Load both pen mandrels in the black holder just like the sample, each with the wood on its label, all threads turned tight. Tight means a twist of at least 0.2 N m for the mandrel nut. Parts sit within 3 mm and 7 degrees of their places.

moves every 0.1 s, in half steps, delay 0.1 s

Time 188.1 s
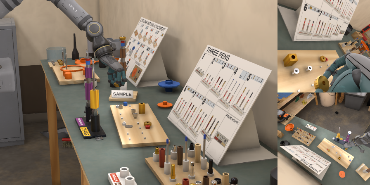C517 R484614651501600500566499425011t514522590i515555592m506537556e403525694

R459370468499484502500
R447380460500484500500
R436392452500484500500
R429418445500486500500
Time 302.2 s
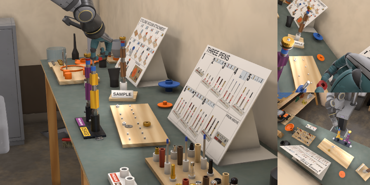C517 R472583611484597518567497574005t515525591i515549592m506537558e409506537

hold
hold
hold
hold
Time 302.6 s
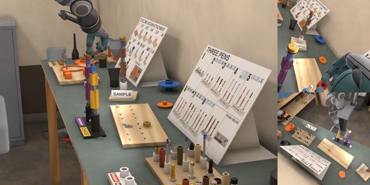C517 R469580611483597518566497575005t515525591i515549592m506537558e405504538

R497504505
R491508509
R489510512
R490508510
R494508505
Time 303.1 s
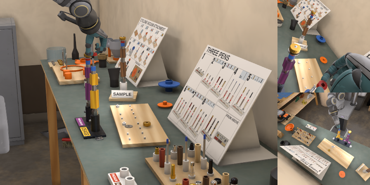C517 R468581612483597518566498575005t515525591i515549592m506537558e405504538

R499508502
R500510500
R501512498
R501510498
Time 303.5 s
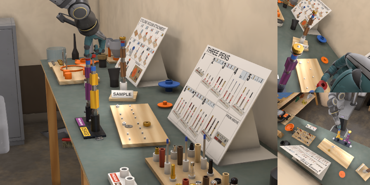C517 R467582613483597518566497575005t515525591i515549592m506537558e406504538

hold
hold
hold
R501514498
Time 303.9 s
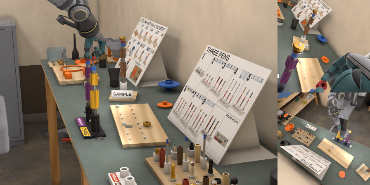C517 R467584613483597518566497575005t515525591i515549592m506537558e407505538

R501528498
R500534500
R502530501
R500518500
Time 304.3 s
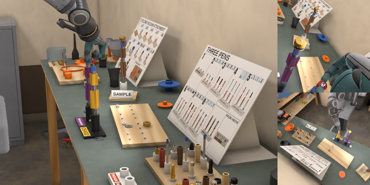C517 R467587613483597518566498575005t515525591i515549592m506537558e409506538

hold
R501502498
hold
hold
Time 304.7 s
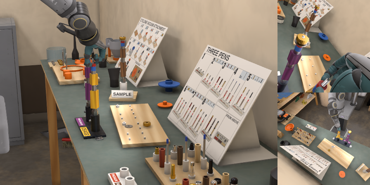C517 R467590613483597518566497575005t515525591i515549592m506537558e410506537

hold
Ri500498499
Rt500501500i500499500
Rt500499500i500501500
R503500500t500498500
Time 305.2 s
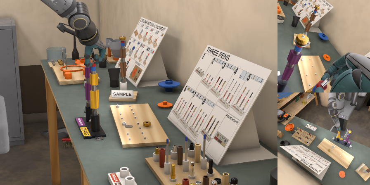C517 R467589613483597518566497575005t515525591i515549592m506537558e410506537

Rt500498500i500502500
Rt500497500i500503500
Rt499495500i499507500m500500501
R500500500t498490500i498512499m500500502
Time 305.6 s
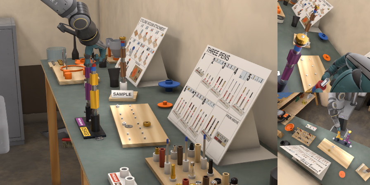C517 R468590613483597518566497575010t515522591i515552592m506537558e411506537

Rt499491501i499512500m500500503
Rt499496500i499508500
Rt500500499
Rt500501499m500500501
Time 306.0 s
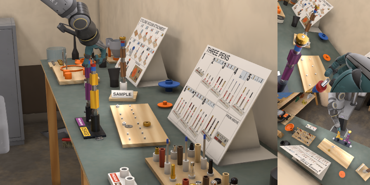C517 R468590613483597518566497575024t513514591i513564592m506537561e411506537

hold
R501498498
R501492498
R501470498
R504450498
R523460499500496497500
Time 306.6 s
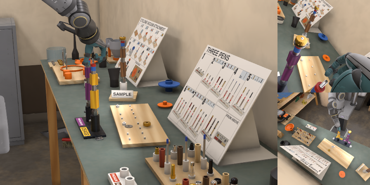C517 R468586613483597518566497575024t513514591i513565592m506536562e408505538

R544492500496488495500
R563544501494478491500
R572584502494472488500
R575610502492468487500
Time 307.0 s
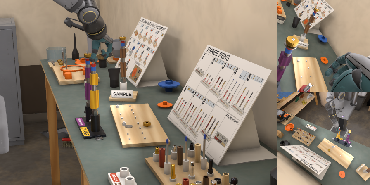C517 R476589613485598514558497581024t513514591i513565592m506536562e418510537

R574620503490466486500
R574622503490466483500
R572622502490464483500
R566624500492466484500
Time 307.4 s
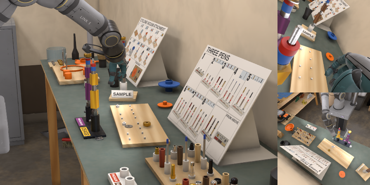C517 R487607614490599507543497590024t513514591i513565592m506536562e432521538

R556626500492466484500
R539620501493472485500
R524610500494476488500
R513588499
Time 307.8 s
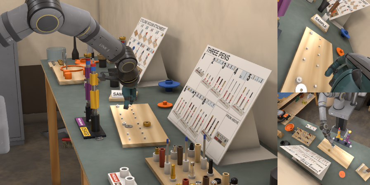C517 R496627614497600501525499597024t513514591i513565592m506536562e444538541

R506568499
R503540500500498497500
hold
hold
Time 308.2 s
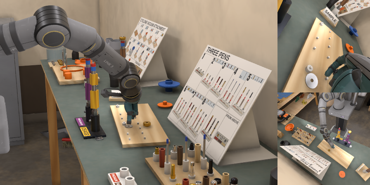C517 R497638614500600500520500598024t513514591i513565592m506536562e448548542

hold
hold
R491510509
R484520518
R483528520
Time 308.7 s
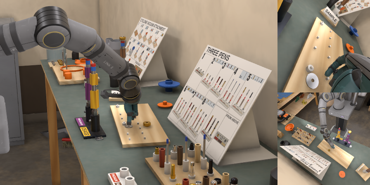C517 R496640615500600500520500598024t513514591i513565592m506536562e448549543

R488524516
R495516507
hold
R500502500
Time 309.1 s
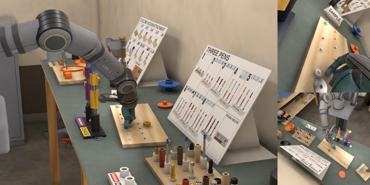C517 R495643617500600500520500598024t513514591i513565592m506536562e448551545

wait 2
Rt501505500i501495500
hold
Ri501495500
Rt500502500i500495500
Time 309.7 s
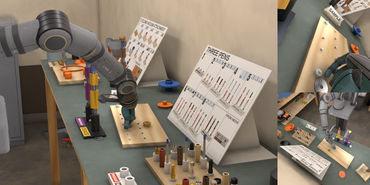C517 R495643617500600500520500598017t514518591i514560592m506536562e448551545

Ri500495500
Rt500502500i500495500
Rt501503500i501495500
Rt501504500i501495500
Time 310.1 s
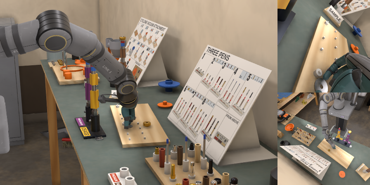C517 R495643617500600500520500598013t514520591i514555592m506536562e448551545

Rt500500499i500499499
Rt500503498i501497498m500500499
R500502500t500505498i501495497m500500497
hold
R500502500t500505498i501493497m500500497
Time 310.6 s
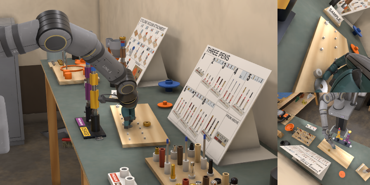C517 R495643617500600500520500598012t514521591i515555592m506537560e448551545

Rm500500497
hold
hold
Rm500500497
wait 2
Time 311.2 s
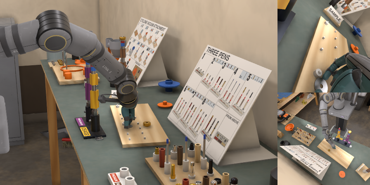C517 R495643617500600500520500598012t514521591i515555592m506537555e448551545

R501498498m500501498
R501492498
R500484500
R500472500
R498454499
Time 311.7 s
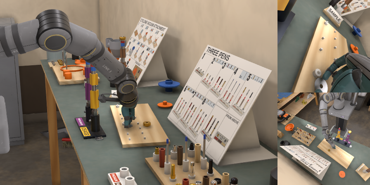C517 R495642617500600500520500598013t514521591i515555592m506538553e448550545

R497436498
R490410497500502500500
R479390495500504500500
R463378493500508500500
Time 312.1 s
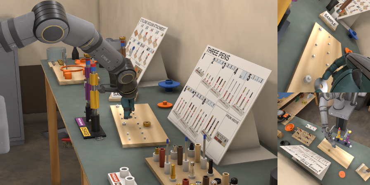C517 R494633617500600500521500598013t514521591i515555592m506538553e446543544

R450376491499512502500
R441376490500514503500
R438378490500514503500
R439380489499514502500
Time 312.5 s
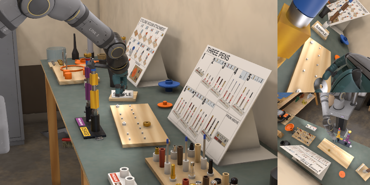C517 R486610616500600500527500596013t514521591i515555592m506538553e433522540

R438382490499514502500
R443390491499512502500
R450402491500510500500
R460422494500508500500
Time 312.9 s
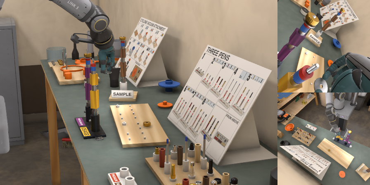C517 R477593614500600500534500594013t514521591i515555592m506538553e421512539

R472442495500506500500
R482466497500504503500
hold
R498494499
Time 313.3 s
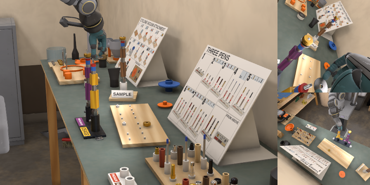C517 R471582614501600500538500593013t514521591i515555592m506538553e410506539

R501498498
hold
hold
hold
R491498496
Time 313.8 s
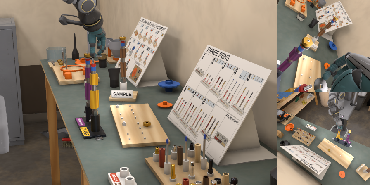C517 R471582614500600500538500592013t514521591i515555592m506538553e410506539

R482498494
R477498494
R482500494
R490504497t500505497i500494498
